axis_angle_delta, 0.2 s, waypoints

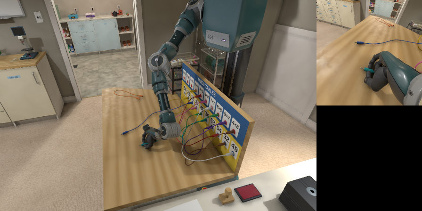R 492 -27 -3, 45 -14 -88, -29 -96 0, 0, tips 18 35 106, 20 56 108, 7 44 63, -10 42 57, -22 41 51. Base. Camera 771 601 689, -43 -72 -55, -85 53 -4

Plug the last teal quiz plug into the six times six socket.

position: 0.0 -0.2 2.1; rotation: 0.08 0.17 -0.98 0.5; gripper: 0.0; thumb: 0.0 0.7 -0.3; index: 0.0 -0.8 -0.4; middle: 0.0 0.1 -0.1; ring: 0.0 0.1 -0.1; little: 0.1 -0.1 0.1
base: 0.0 0.0 0.0
